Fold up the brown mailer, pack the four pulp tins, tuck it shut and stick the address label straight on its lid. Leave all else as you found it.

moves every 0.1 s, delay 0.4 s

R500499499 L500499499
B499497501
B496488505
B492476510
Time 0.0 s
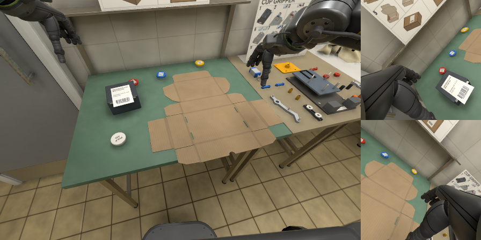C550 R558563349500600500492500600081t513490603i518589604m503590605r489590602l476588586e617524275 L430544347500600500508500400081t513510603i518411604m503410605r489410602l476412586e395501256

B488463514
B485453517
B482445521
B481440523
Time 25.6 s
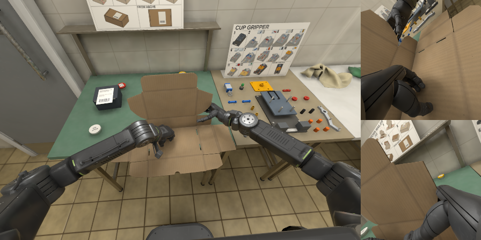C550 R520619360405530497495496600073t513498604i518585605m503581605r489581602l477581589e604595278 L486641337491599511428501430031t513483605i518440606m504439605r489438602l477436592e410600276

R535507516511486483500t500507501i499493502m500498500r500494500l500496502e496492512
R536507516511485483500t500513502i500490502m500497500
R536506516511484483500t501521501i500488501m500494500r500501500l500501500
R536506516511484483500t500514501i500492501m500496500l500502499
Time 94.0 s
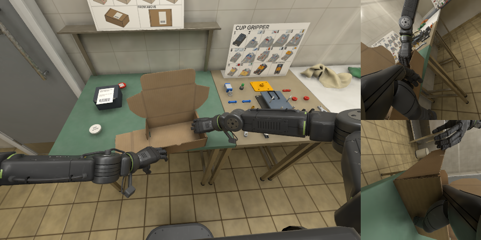C550 R523640353487582556402500478007t511530603i518548604m504550604r490549602l477551592e603567298 L480633307515598512423519439061t513497604i518424605m503424605r490423602l477422591e386570273

R501506501501499500500t504520492i499490497m500496499r500497499 L462510493493504509500
R501504501 L446514489491506512500e482463483
R501502500t502513495i500494498m500498499r500498499 L443514488490506513500e483463482
R501500500501499501500t501504499i500498499m500500499r500499500 L457511491492504510500e489474487
R502496499500499501500t500499500i501500500m500500499
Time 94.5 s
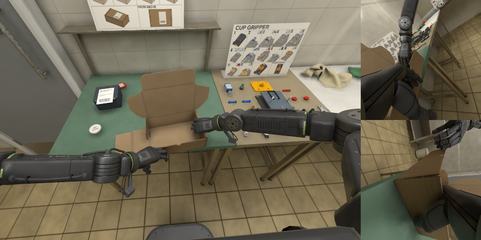C550 R523640353487582556402500478007t511530603i518548604m504550604r490549602l477551592e603567298 L479634307514598512422519440061t513497604i518424605m503424605r490423602l477422591e386569273

R503490497498499500500m500501500r500501500l500501500
R503480493495499499500m500500501r500499500l500499500
R503465488490499498500i500500499m500501501r500501500l500501500
R502453484485500497500t500499499i500502499m500502500r500502500l500502500e506473500
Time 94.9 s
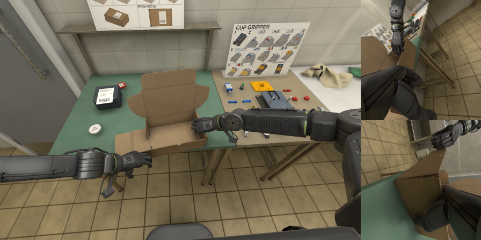C550 R523640353487582556403500477006t511531604i518549605m504550604r489549602l477551592e603567296 L462638302502600501417502444061t513497604i518424605m503424605r490423602l477422591e380558266

R502449485480500495500t500492500i500509500m500508500r500511500l499510500e503470503
R501453488478500495500t501488500i500512500m500510500r500512500l499511500
R500467491483499496500t501490501i499509501m500508501r500509500l500509500 L500500499
hold
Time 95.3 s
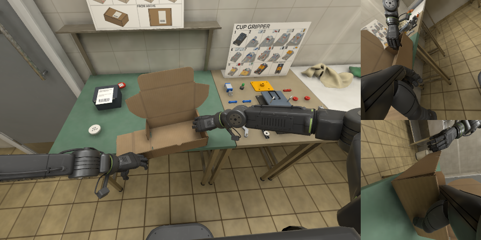C550 R524635351487584552403500476009t511529604i518549605m504550605r489550602l477551592e605564295 L460639301500600500417500444061t513497604i518424605m503424605r490423602l477422591e380557265

hold
R500498498498500499500m500501500l500501500
hold
hold
